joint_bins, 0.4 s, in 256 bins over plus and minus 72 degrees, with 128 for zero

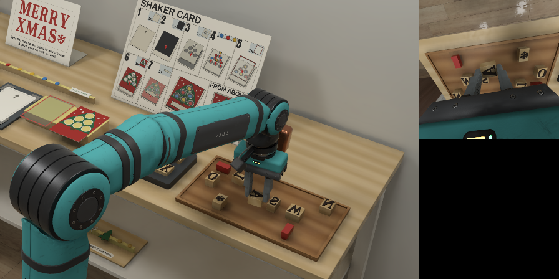R joints 4 4 103 -1 72 -14, 687 -44 883, 0 -1 -100, -19 98 -2, 33. Camera -375 -634 1923, 66 46 -59, 59 -81 4

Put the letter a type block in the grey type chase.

110 128 128 126 126 95 55
